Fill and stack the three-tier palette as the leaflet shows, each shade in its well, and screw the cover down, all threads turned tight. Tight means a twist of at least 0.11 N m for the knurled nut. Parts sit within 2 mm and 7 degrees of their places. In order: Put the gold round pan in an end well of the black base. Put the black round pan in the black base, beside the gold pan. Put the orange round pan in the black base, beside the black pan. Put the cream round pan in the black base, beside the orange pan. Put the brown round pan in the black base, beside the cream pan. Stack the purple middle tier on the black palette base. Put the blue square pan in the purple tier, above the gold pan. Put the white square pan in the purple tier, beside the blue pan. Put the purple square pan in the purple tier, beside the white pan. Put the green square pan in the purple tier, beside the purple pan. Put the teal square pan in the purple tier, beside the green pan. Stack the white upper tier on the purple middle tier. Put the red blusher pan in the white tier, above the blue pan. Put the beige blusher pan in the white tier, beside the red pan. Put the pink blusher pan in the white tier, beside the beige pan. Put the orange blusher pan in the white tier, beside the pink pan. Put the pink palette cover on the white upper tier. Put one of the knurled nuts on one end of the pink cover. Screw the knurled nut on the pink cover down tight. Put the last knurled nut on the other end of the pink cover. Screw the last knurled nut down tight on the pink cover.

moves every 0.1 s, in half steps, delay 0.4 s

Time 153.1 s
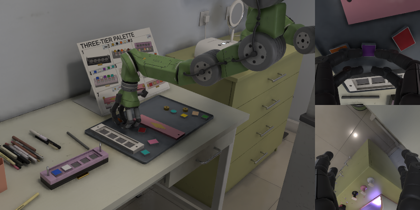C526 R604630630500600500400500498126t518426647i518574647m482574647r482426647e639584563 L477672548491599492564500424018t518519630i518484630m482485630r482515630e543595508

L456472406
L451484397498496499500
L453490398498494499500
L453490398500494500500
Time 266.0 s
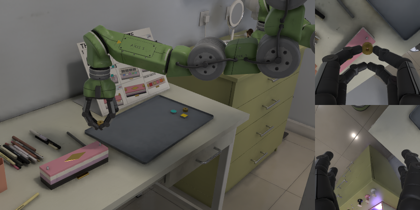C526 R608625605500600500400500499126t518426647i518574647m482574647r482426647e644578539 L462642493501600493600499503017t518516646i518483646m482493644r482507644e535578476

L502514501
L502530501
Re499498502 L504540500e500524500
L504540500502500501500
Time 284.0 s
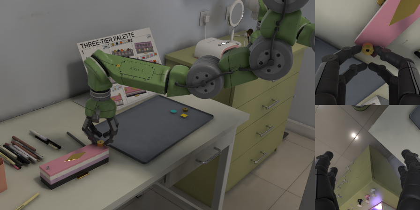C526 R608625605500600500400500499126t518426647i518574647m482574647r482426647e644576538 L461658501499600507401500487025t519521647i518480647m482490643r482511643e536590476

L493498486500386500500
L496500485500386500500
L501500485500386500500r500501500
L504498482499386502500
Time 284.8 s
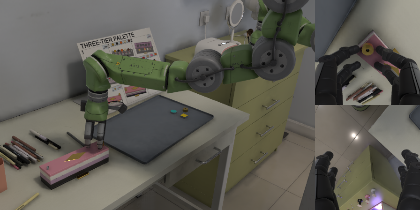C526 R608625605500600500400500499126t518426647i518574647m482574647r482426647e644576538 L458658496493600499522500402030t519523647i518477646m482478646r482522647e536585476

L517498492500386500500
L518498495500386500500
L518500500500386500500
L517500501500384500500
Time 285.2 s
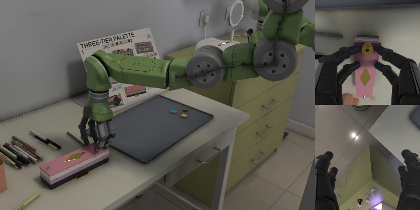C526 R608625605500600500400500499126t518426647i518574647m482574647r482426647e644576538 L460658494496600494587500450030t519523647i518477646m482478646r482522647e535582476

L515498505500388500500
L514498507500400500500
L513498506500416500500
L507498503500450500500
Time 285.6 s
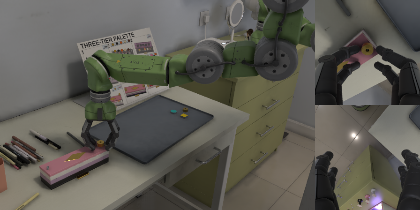C526 R608625605500600500400500499126t518426647i518574647m482574647r482426647e644576538 L463658493502600493595500531030t519523647i518477646m482477646r482522647e534579476

hold
hold
L503498499500500500500
hold
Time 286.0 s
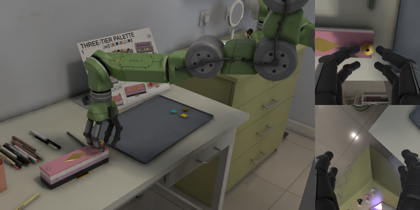C526 R608625605500600500400500499126t518426647i518574647m482574647r482426647e644576538 L466658494505600495562500578030t519523647i518477646m482477646r482522647e534576476

hold
Lt500497500i500502500m500502500r500497500
Lt500495500i500504500m500504500r500495500
L503498499502502501500t500495500
L503498499502504501500t500495500i500504500m500504500r500495500
L501498498500508500500t500495500i500504500m500504500r500495500
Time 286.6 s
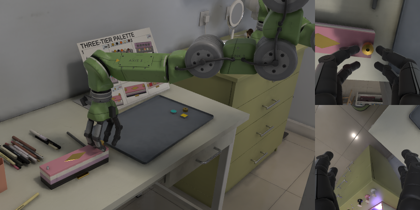C526 R608625605500600500400500499126t518426647i518574647m482574647r482426647e644576538 L466658495506600495562500579029t519523647i518477646m482477646r482522647e534576476

L501498498500512500500t500499500i500504500m500504500
L499498497500522500500t500497499i500503499m500502499r500497499
L498500495500536500500t500491496i500510496m500509496r500491496
L494500493499558502500t500486494i500518492m500515493r500484492
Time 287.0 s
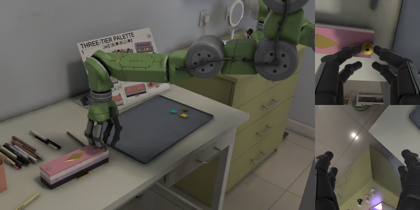C526 R608625605500600500400500499126t518426647i518574647m482574647r482426647e644576538 L466658495505600496563500578020t519517647i518481646m482482646r482517647e534576476

L492498494499578502500t500485494i500519492m500515494r500484493
L489498495500596500500t500485494i500519492
L486496496500610500500
L485496499500618500500
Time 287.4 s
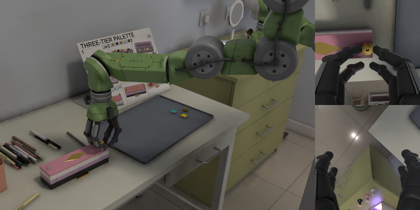C526 R608625605500600500400500499126t518426647i518574647m482574647r482426647e644576538 L465658494504600495578500563017t519516647i518483646m482489644r482510644e534577476

L485498504500620500500
L486496507502620501500
L489496510502620501500
L491496514500620500500
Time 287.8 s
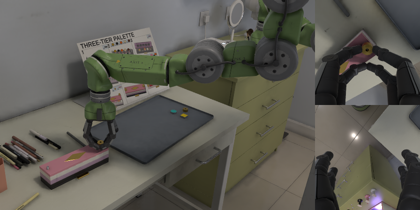C526 R608625605500600500400500499126t518426647i518574647m482574647r482426647e644576538 L462658493500600493600500496016t519515646i518483646m482493643r482505642e535579476

L495496515500620500500
L499496517502620501500
L501496516502618501500
L506496516500620500500
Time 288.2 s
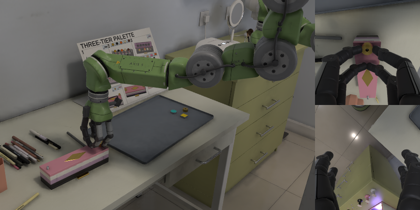C526 R608625605500600500400500499126t518426647i518574647m482574647r482426647e644576538 L459658494495600496562500421016t519515646i518483646m482493643r482505642e535582476

L510496516500620500500
L513496515500618500500
L515496511500620500500
L518496509500620500500
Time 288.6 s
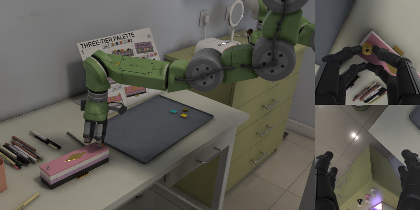C526 R608625605500600500400500499126t518426647i518574647m482574647r482426647e644576538 L458658498494600502481500402016t519515646i518483646m482493643r482505642e535585476

L519496507502620501500
L519496502500618500500
L519496498500616500500
L516494494500604500500
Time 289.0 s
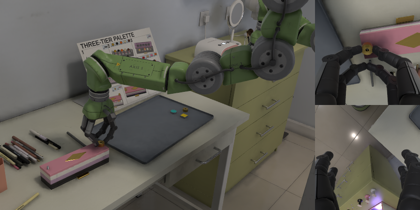C526 R608625605500600500400500499126t518426647i518574647m482574647r482426647e644576538 L460658501498600506408500461016t519515646i518483646m482493643r482505642e536587476

L512496493500588500500
L506496496500552500500
hold
hold
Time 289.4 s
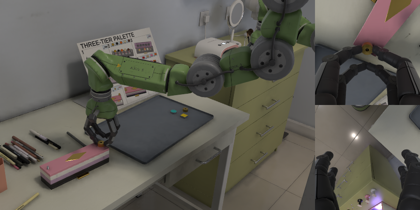C526 R608625605500600500400500499126t518426647i518574647m482574647r482426647e644576538 L464658502502600506405500533016t519515646i518483646m482493643r482505642e536589476

L503496499500500500500
hold
Lt500489496i500515494m500507497r500494497
L501496498499494502500t500496499i500505499m500502499r500498499
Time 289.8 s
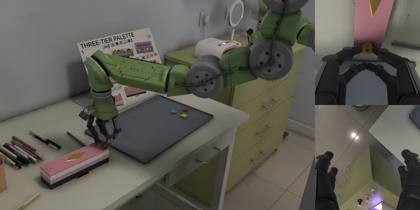C526 R608625605500600500400500499126t518426647i518574647m482574647r482426647e644576538 L465658501504600506420500560016t519515646i518483646m482493643r482505642e536590476

L500496500499486502500t500501500i500499500m500499500r500501500
L497496501500468500500i500499500r500501500
L496496503500448500500t500502499i500498499m500498500r500502500
L492498503500422500500t500502500i500498500m500498500r500502500
L488500503500398500500t500505500i500495500m500493501r500508501
L487500498500386500500t500505500m500491502r500511502
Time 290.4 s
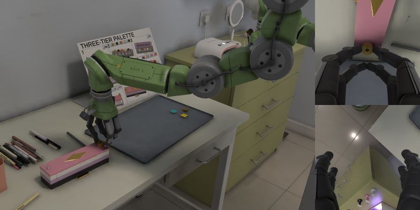C526 R608625605500600500400500499126t518426647i518574647m482574647r482426647e644576538 L465658501504600506418500557018t519516647i518482647m482492643r482506643e536590476

L486498496500386500500m500490503r500512503
L488498492500386500500t500501500i500500501
L489498490500386500500i500501500m500495502r500505502
L493500488500386500500r500503501
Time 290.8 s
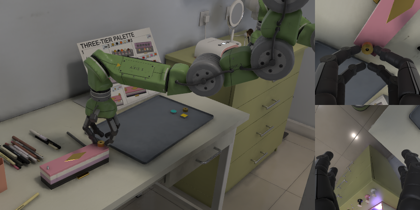C526 R608625605500600500400500499126t518426647i518574647m482574647r482426647e644576538 L462658502501600507400500507024t519519647i518479646m482489643r482509643e536588476

L493498486500384500500
L496498485500384500500
L499496484500386500500r500501500
L503498484500386500500
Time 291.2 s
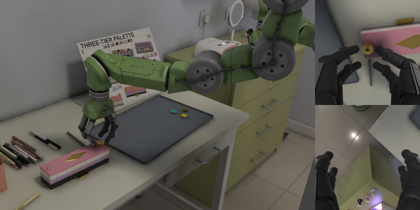C526 R608625605500600500400500499126t518426647i518574647m482574647r482426647e644576538 L459658500496600505427500431030t519522647i518477647m482479646r482520646e536586476

L506498483500384500500
L509498485500384500500
L513498486500386500500
L516498490500386500500
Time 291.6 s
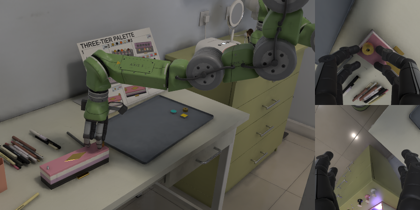C526 R608625605500600500400500499126t518426647i518574647m482574647r482426647e644576538 L458658497493600500512500401029t519522647i518477646m482478647r482522646e535583476

L517498492500386500500
L518498495498384499500
L518498500500384500500
L516498503500384500500
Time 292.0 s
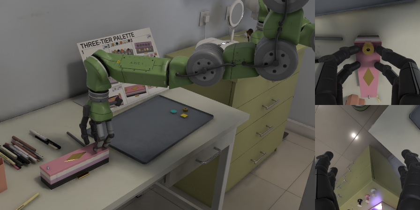C526 R608625605500600500400500499126t518426647i518574647m482574647r482426647e644576538 L460658494496600495582500442029t519522647i518477646m482478647r482522646e535580476

L516500503500388500500
L513498506500398500500
L512498508500416500500
L509498504500450500500
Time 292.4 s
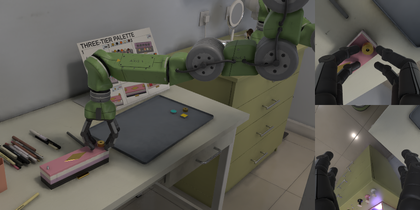C526 R608625605500600500400500499126t518426647i518574647m482574647r482426647e644576538 L463658493500600493599500511029t519522647i518477646m482478647r482522646e535578476

L504498500500482500500
hold
hold
hold
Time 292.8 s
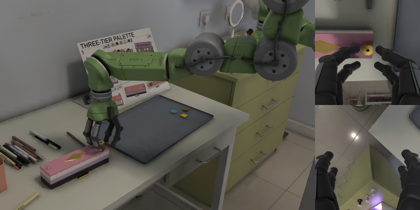C526 R608625605500600500400500499126t518426647i518574647m482574647r482426647e644576538 L466658495505600495563500578029t519522647i518477646m482478647r482522646e534574476

hold
Lt500495500i500505500m500505500r500495500
Le503506499
L503498499500502500500t500495500m500505500
L503498499500504500500t500495500i500505500m500505500r500495500
L501498498500508500500t500499500i500501500m500501500r500499500
